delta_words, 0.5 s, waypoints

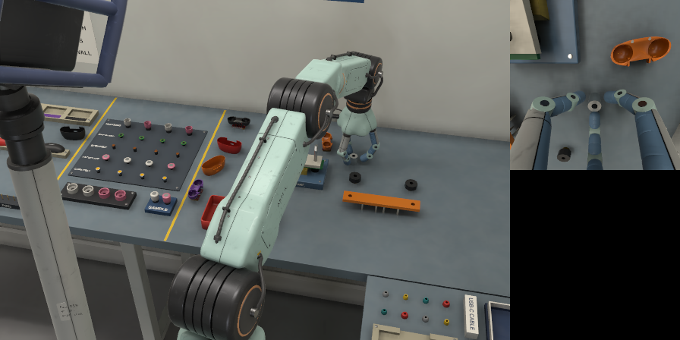R 229 977 1194, 0 100 -1, 68 0 73, 32, tips 0 -25 146, 21 12 146, -21 12 146. Base. Camera 1002, -1 65 76, 100 2 0

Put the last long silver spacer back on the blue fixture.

R left 1 near 1 close 9t500504500i496498500m504498500 B500500500
